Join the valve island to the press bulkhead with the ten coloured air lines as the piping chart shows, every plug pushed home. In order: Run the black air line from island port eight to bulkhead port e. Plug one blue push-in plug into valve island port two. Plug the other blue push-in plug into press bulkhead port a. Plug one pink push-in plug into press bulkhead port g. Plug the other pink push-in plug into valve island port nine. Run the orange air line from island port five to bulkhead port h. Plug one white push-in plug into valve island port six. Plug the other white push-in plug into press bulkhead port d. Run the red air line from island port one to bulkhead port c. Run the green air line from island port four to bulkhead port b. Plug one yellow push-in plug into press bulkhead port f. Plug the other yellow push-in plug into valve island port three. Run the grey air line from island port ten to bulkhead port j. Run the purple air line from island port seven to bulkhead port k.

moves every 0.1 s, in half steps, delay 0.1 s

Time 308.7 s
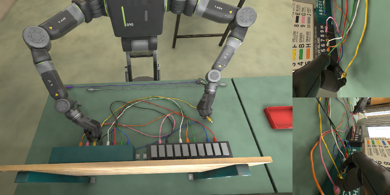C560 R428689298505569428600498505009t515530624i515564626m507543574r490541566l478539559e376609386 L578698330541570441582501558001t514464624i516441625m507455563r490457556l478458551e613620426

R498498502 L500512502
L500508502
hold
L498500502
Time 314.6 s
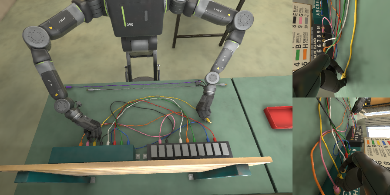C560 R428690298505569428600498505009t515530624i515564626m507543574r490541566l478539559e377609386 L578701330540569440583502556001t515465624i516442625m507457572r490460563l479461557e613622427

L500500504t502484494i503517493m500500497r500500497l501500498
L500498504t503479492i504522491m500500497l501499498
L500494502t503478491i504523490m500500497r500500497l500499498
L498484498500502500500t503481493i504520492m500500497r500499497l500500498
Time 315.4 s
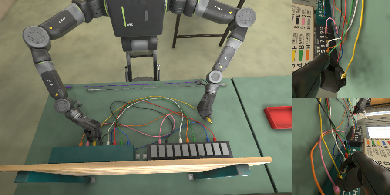C560 R428689298505569428600498505009t515530624i515564626m507543574r490541566l478539559e376609386 L577695328538570439584502554001t514466624i517443625m507456565r490459557l479459552e613619426

L483438457500526500500t503489497i501510497m500499498r499499499l500499499e487442464
L478450453500530500500
L470462451500534500500
L464480453500536500500
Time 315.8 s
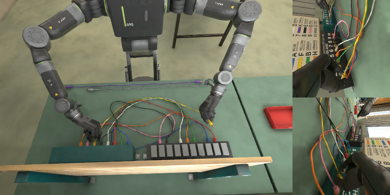C560 R428689298505569428600498505009t515530624i515564626m507543574r490541566l478539559e376609386 L572683317523570432594502533002t516465624i516442626m507455563r490458556l478458551e609606416

L458490453500536500500
L458502453500534500500
L463510455500530500500e460526447
L471514463500522500500
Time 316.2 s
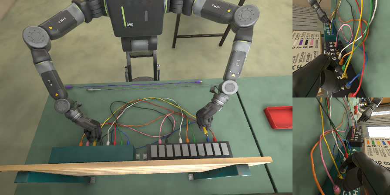C560 R428689298505569428600498505009t515530624i515564626m507543574r490541566l478539559e376609386 L564683307507570429599502512002t516465624i516442626m507455563r490458556l478458551e603605407

L481518473500516500500t500490497i502512496r500499500
L491514484498510500500
L496512492
L498508498
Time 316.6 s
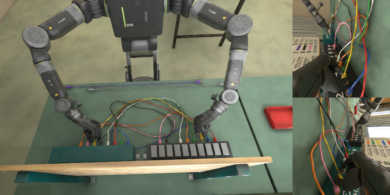C560 R428689298505569428600498505009t515530624i515564626m507543574r490541566l478539559e376609387 L561687302500569428600502501002t516466624i516442626m507455563r490458556l478458551e597611400

L500502500
hold
hold
hold
L500502500
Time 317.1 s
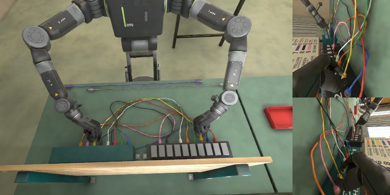C560 R428689298505569428600498505009t515530624i515564626m507543574r490541566l478539559e376609387 L561688302500569428600502501002t515466624i516442626m507455563r490457556l478458551e597612399

L500506498
L500506496
L500502494
L500500494
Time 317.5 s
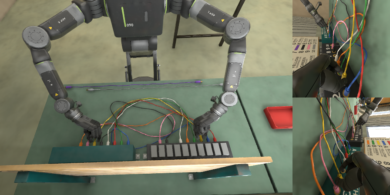C560 R428689298505569428600498505009t515530624i515564626m507543574r490541566l478539559e376609387 L561689301500569428600502501002t515466624i516442626m507455563r490457556l478458551e596613398

L498498494
hold
L500496498500500500500t500489496i502513495
Lt500486495i503515494
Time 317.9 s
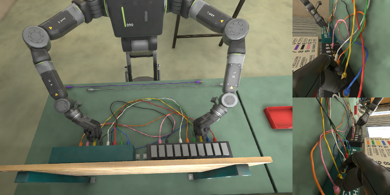C560 R428689298505569428600498505009t515530624i515564626m507543574r490541566l478539559e376609387 L561689300499569428600502501002t516465624i516442626m507455563r490457556l478458551e595614397

Lt500484494i503517493
Lt500481493i503519492
L502498502t501478491i504522490
L502498506t501477491i505523490
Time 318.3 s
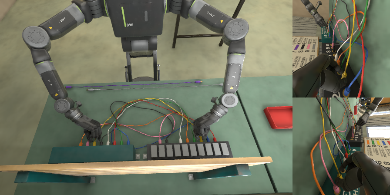C560 R428689298505569428600498505009t515530624i515564626m507543574r490541566l478539559e376609387 L561689300499570428600502501001t516465624i516443625m507455563r490457556l478458551e595614397

L502496508
Lt500484494i503517493
L502496502t500490497i502510496m500499499
L500498496
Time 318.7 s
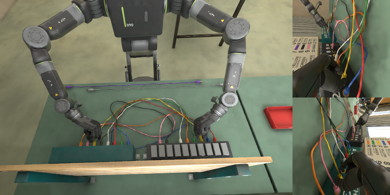C560 R428690298505569428600498505009t515530624i515564626m507543574r490541566l478539559e376609387 L561689300500569428600502501001t515465624i516443625m507455563r490457556l478458551e596613398

L500498494i502511496
hold
Lt500487496i502514495
Lt500485495i502516494m500501501
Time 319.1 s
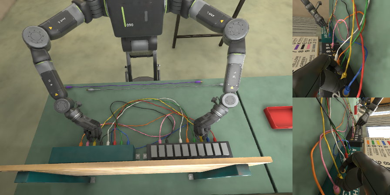C560 R428689298505569428600498505009t515530624i515564626m507543574r490541566l478539559e376609387 L561689300499570428600502501002t515465624i516442625m507454562r490457556l478458551e595614397

Lt501483494i503518493
Lt501480493i504520492
Lt501478492i504522491
Lt502477491i503523490
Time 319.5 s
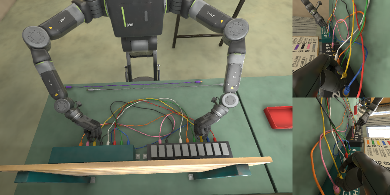C560 R428689298505569428600498505009t515530624i515564626m507543574r490541566l478539559e376609386 L561689299500569428600502501001t515465624i520443626m507455563r490457556l478458551e595614397

Lt503480492i499521490
L498496502t504483494i502519492
Lt504489497i502512496m500499499r500499499
Lt503490497i500510496
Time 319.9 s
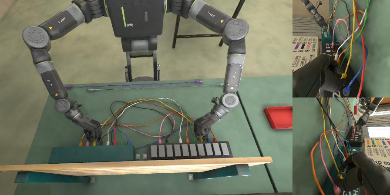C560 R428690298505569428600498505009t515530624i515564626m507543574r490541566l478539559e376609387 L561689299499569428600502501001t514465624i517443626m507455563r490457556l478458551e595614397

L500498508
L500498510
L498498508
L496500504
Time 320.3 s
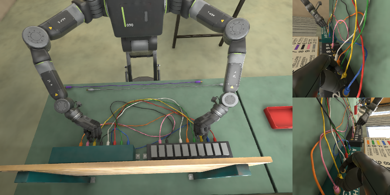C560 R428689298505569428600498505009t515530624i515564626m507543574r490541566l478539559e376609387 L561689300500569428600502501002t515465624i516442625m507454562r490457555l478458551e595613398

L496500498
L496498494
hold
hold
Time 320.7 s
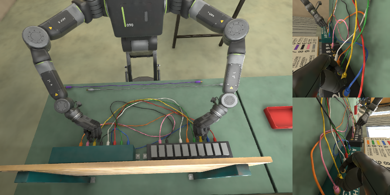C560 R428689298505569428600498505009t515530624i515564626m507543574r490541566l478539559e376609387 L560689299499569428600502501002t515465624i516442625m507454562r490457555l478458551e595614397

hold
L502498496
L502496492
L500496490
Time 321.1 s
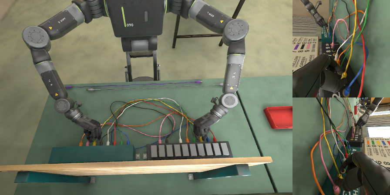C560 R428689298505569428600498505009t515530624i515564626m507543574r490541566l478539559e376609387 L561689299499570428600502501002t516465624i516442625m507454562r490457555l478458551e594614397

L500496490t500488496i502513496
L502498488t500485495i503516495m500501501
L502498488t500483494i503518493
Lt500481493i503520492
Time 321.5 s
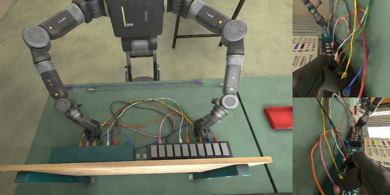C560 R428689298505569428600498505009t515530624i515564626m507543574r490541566l478539559e376609386 L561689298499570428600502501001t516465624i516442626m507455563r490457555l478458551e593615396

Lt501478491i504522490
Lt501477491i505523490
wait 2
L502496498t500480492i504520491
L500498504t500486495i503515494
Lt500495499i501505499
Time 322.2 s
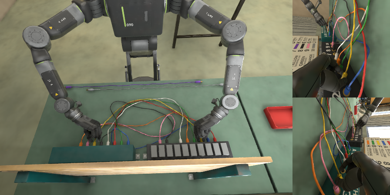C560 R428689298505569428600498505009t515530624i515564626m507543574r490541566l478539559e376609386 L561689298499570428600502501001t516465624i516443625m507455563r490457555l478458551e593615395

Lt501500500i500499500
L500496502t501501500
Lt500501500i499499500
Lt500502500i499498500
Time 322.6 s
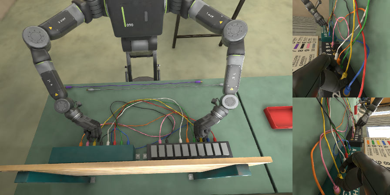C560 R428689298505569428600498505009t515530624i515564626m507543574r490541566l478539559e376609387 L561689298499569428600502501004t516467624i516441626m507455563r490457555l478458551e593614396

Lt500504500i499497500
L500498502i499497499
Lt500501500i500497500m500500502r500502502l500501502
Li500498500m500503504r500501503l500501503
L500498506t499499500m499501507r500501503
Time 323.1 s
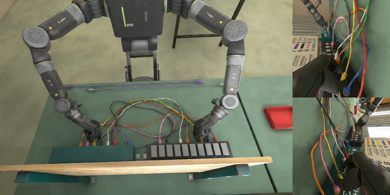C560 R428689298505569428600498505009t515530624i515564626m507543574r490541566l478539559e376609387 L561689298499569428600502501009t516470624i515438625m507455563r490457556l478458551e593615396

L501500526t499500500m499500505r500501506l501502504
L501500544t499497500i500504500m499499507r500502508l501502506
L501500534t499495500i500506500
Lt500495500m500500504
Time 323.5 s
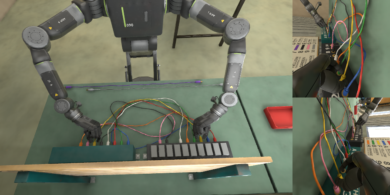C560 R428690298505569428600498505009t515530624i515564626m507543574r490541566l478539559e376609387 L561690302500569428600502501008t515469624i515437626m506457570r490459563l478461556e597614399

Lt500495500i501506500
L498498498t500496500i501506500
L500498498t500496500i501506500
L500498498t500496500i501507499
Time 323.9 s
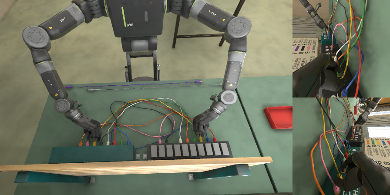C560 R428690298505569428600498505009t515530624i515564626m507543574r490541566l478539559e376609387 L561690303499569428600502501000t515463624i516444626m506457574r490460566l479461559e598613400

L502496494t500495500i501507498
L502494488t500494500
L503494484t499496499i500504499
L503494480t500491497i501509497m500500499r500500499l500500499
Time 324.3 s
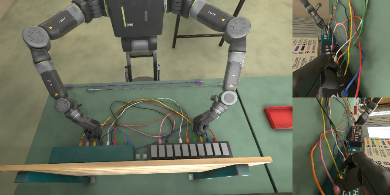C560 R428689298505569428600498505009t515530624i515564626m507543574r490541566l478539559e376609386 L561690303499570428600502501000t516461626i517447626m506457574r490460566l479461559e596614399

L503494478t500486495i502515495m500500497r500500497l501500497
L503494476t500483493i503517493
L505494474m500500497r500500497
L505494472m500500497r500500497l501499498
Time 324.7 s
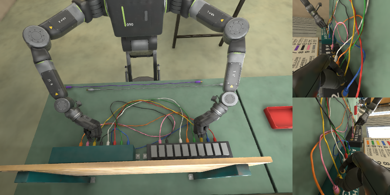C560 R428689298505569428600498505009t515530624i515564626m507543574r490541566l478539559e377609386 L561690302499570429600502500000t518460625i517450625m506457572r490460563l479461557e595614398

Lm500500497l501499498
Lm500500497r500500497l500500498
Lm500500497r500500497l500500498
hold
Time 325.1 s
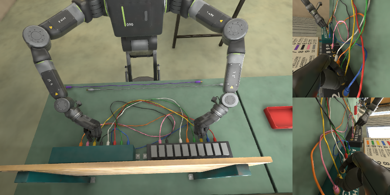C560 R428689298505569428600498505009t515530624i515564626m507543574r490541566l478539559e376609386 L561689300499570429600502500000t518460624i518450625m506456568r490460560l479460554e594614397

Lm500500497r500499497l500499498
L504498490t498486495i501514495m500500497
L502500506i501513495
L502500512t498487495i501512495m500499498r500499499l500499499
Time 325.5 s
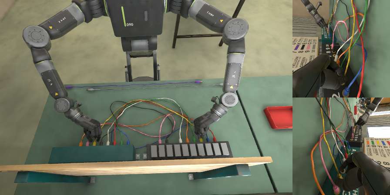C560 R428689298505569428600498505009t515530624i515564626m507543574r490541566l478539559e376609386 L561689301499570428600502501000t518461625i518450625m506456564r490459557l479460552e596614398

L502500510t498487496
Lm500499499r500499499l500499499
Lr499499499
hold
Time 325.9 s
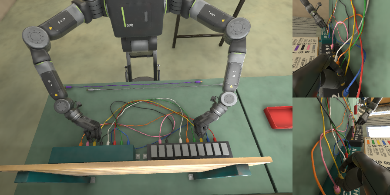C560 R428690298505569428600498505009t515530624i515564626m507543574r490541566l478539559e376609387 L561689302499569428600502501000t518460625i517449625m506455563r490458556l478458551e597614399

Lr500499500
L500498504t498493497i500507497m500500502r500500501l500501501
L500496502t498503499i499496500m500501506r500501506l500501503
Lt497510500i498489500m500503509r500503506l501503506
Lt498510500i499489500m500501505r500501507l501502507
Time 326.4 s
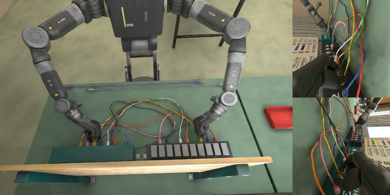C560 R428690298505569428600498505009t515530624i515564626m507543574r490541566l478539559e376609387 L561689301500569428600502501000t517461625i516447626m506456565r490458558l478459552e597614399

Lt499508500i499490499m500500502
Lt500503500i500495500m500500502r500499503
Li500499500m500500502r500500502l500500501
L500498502m500500502l500500501
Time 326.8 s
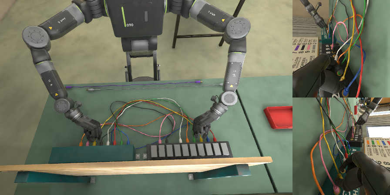C560 R428689298505569428600498505009t515530624i515564626m507543574r490541566l478539559e376609387 L561689302500569428600502501009t515471625i516435625m506457572r490459565l479461559e597614399

L500496502m500499502
R500492504500502500500 L500492504500498502500
R500484508500504500500 L500484508500496502500
R499476516500510500500 L501476516500490500500
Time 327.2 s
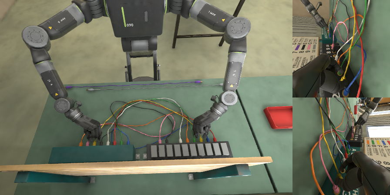C560 R428689298504569428600498504009t515530624i515564626m507543574r490541566l478539559e376609387 L561689302500570428600503502009t515470625i516436625m506456574r490460566l478461560e597613399

R499472524500514498500 L505470524500486498500
R495472536500522498500 L513472536500480500500
R490476550500528500500 L522476549500472500500
R488484562500532500500 L532486563500466500500
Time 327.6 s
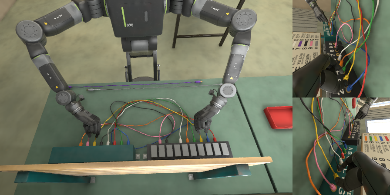C560 R427684304496569428600498492009t515530624i515564626m507543574r490541566l478539559e371606391 L563684308508570429599502514009t515470625i516436625m506456574r490460566l478461560e602608405

R486492572500534500500 L538490571500464500500
R484498574500536500500 L542496573500464500500
R482498573500538500500 L544498573500462500500
R480500571500540500500 L544500573500462500500
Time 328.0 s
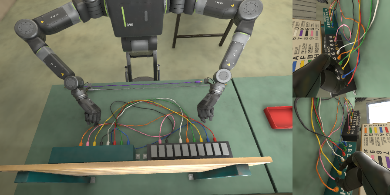C560 R423683318478570432594498467009t515530624i515564626m507543574r490541566l478539559e360612404 L572682322527570433592502539009t515470625i516436625m506456574r490460566l478461560e611605419

R482498571500538502500 L544498573500462500500e529524579
R482498573500538500500 L544498575500462500500
R482498571498538500500 L546500576500462500500
R480500573500540500500 L544500573500460498500
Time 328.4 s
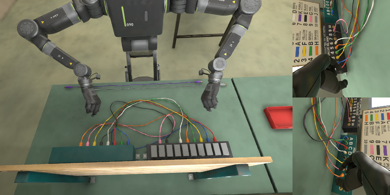C560 R418682336458570442579497439009t515530624i515564626m507543574r490541566l478539559e355619413 L583682341546570445575503566009t515470625i516436625m506456574r490460566l478461560e618610439

R482500571500538500500 L544498571500460498500
R482500569500538502500 L544498569500462500500
R482502569502538502500e506512492 L544500569502462500500
R482504569502540502500e508516486 L546504570502462500500
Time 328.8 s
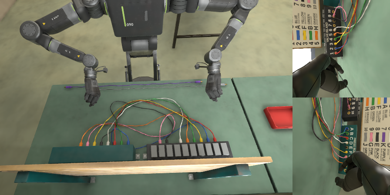C560 R414682349445569453563497422009t515530624i515564626m507543574r490541566l478539559e354621415 L592682354558570458557503582009t515470625i516436625m506456574r490460566l478461560e620611448

R480510569502540500500e512522486 L546508570500462500500
R480520567502538500500e514530486 L544518569500462498500
R480526565500538502500e519536483 L542524567500460498500
R482538565502540502500e523544481 L544534565502460500500
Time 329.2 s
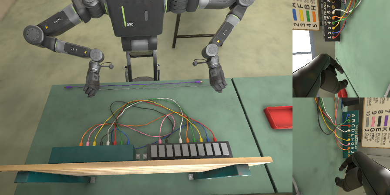C560 R409686367434570473535497407009t515530624i515564626m507543574r490541566l478539559e357627412 L603686372568570478528502596009t515470625i516436625m506456574r490460566l478461560e620611458

R482542561502538502500e525546485 L544540561502462500500
R482542555502534502500e522544491 L540540557502466498500
R484538548502530502500e518538495 L532534549500470498500
R489526534502522500500 L523522535500478500500
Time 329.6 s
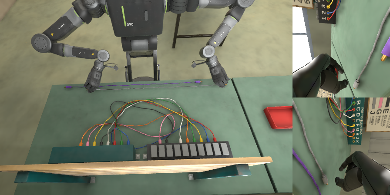C560 R405693378429570488514497401009t515530624i515564626m507543574r490541566l478539559e360634411 L611693384572570494506502600009t515470625i516436625m506456574r490460566l478461560e620611458

R493516522500514500500 L513514520500486500500
R496510510 L506506510
hold
R498500498502500500500
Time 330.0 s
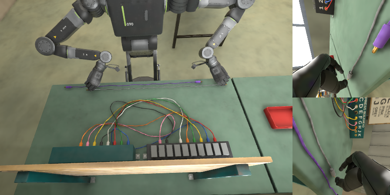C560 R404696382428570494505497400009t515530624i515564626m507543574r490541566l478539559e362638411 L613696388572570500498502600009t515470625i516436625m506456574r490460566l478461560e620611457

hold
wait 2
L500500498
R498502496 L498500496
L498500496
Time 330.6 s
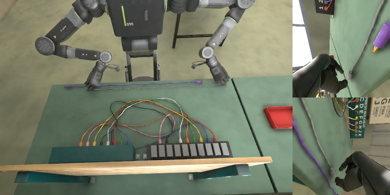C560 R404696382428570495505498400009t515530624i515564626m507543574r490541566l478539559e362638411 L613696388572570500498502600009t515470625i516436625m506456574r490460566l478461560e620611457

hold
hold
R500506500t500498500i500502500 L498508500502504500500t500502500i500498500
R502514500500502500500 L496516500502506500500i499498500
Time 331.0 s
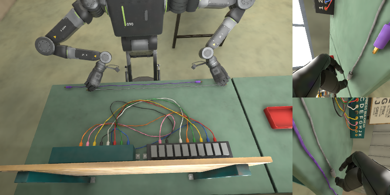C560 R404696382428570495505498400009t515530624i515564626m507543574r490541566l478539559e362638411 L613696388572570500498502600009t515470625i516436625m506456574r490460566l478461560e620611457

R500520500 L496520500500506500500
R498520498 L498520500
R500518498 L500516500
R500512500 L498510500
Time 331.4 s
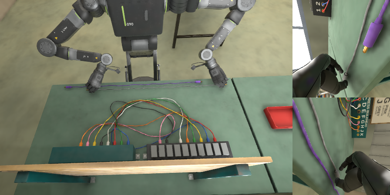C560 R404701382428569496504498400012t515528624i515566626m507543574r490541566l478539559e363641411 L613701388572570498501502600012t515472625i515435625m506456574r490460566l478461560e620612454

R500506500 L498506498
Rt500503500i500497500 Lt500496500i500503500
R498502498t500505500i500494500 L500502500t501493500i501505500
R498502498
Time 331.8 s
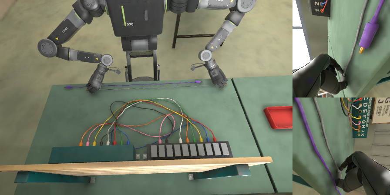C560 R404702382428570496504498400009t514530624i515564626m507543574r490541566l478539559e363641411 L613701388572570498501502600009t514470625i515437626m506456574r490460566l478461560e620613453

Rt501504500i501494500 Lt502493500i501505500
Rt501504500i501493499 Lt501494500i500506500
Rt501504500i501493499 Lt501494500i501506500
Rt501504500 Lt501497499i500504499
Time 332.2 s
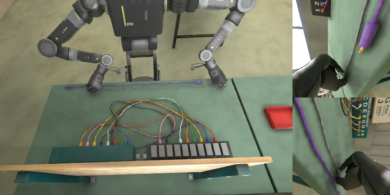C560 R404702382428569495504498400003t514533624i515560626m507543574r490541566l478539559e363641411 L613701388572570498501502600002t514465625i515439627m506456574r490460566l478461560e620613453

Rt501505499i501492498r500500499 Lt502491497i502509497m500500499r500500499l501500499
Rt502511496i503486495m500500497r500500497l501500498 Lt503485494i503516494m500500497r500500497l501500497
Rt502517494i503481493 L500502500502500500500t503482493i504519493
Rm500500497r500500497l501501497 Li503519493m500500497r500500497l501500497
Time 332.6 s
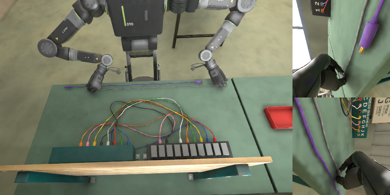C560 R404701382428569495504497400001t515535624i516558626m507544573r490541564l479539558e363641411 L613701388572569497501502600000t514463624i516440626m506456572r490460564l479461558e620613453

Rt502517494i503481493m500500497r500500497 Lt502483494m500500497r500500497l501500497
R500500498t503522492i505476490m500500497l501500498 L498500500t503478491i504525489m500500497
R500496498502498500500t503523491i505475489m500500497r500500497l500500498 L498494496t503477491m500500497r500500497l500500498
R500486492m500500497l500500498 L496486490500502500500i505526489m500500497r500500497l500500498
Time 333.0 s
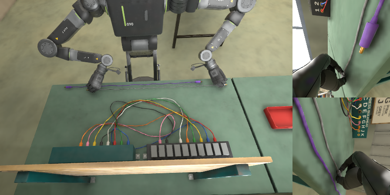C560 R404701382428569495504498400001t514535624i516557626m507544569r490541561l479540556e363641411 L613701388572570498501502600000t514463624i516441626m506456569r490460561l480461555e620613453

R501476484500496500500t502517494i503482493m500500497r500500497l500500498 L495476484500504500500t502483494i503518493m500500497
R501468470500490500500t502511496i502489496m500500497r500501497l500501498 L491468472500510500500t502489497i502512496m500500497r500499497l500499498
R502464452500484500500m500500497l500501498 L486462452500514500500m500500497
R500462434500480500500m500500497r500501498l500501498 L478462431500520500500t502488496m500500497
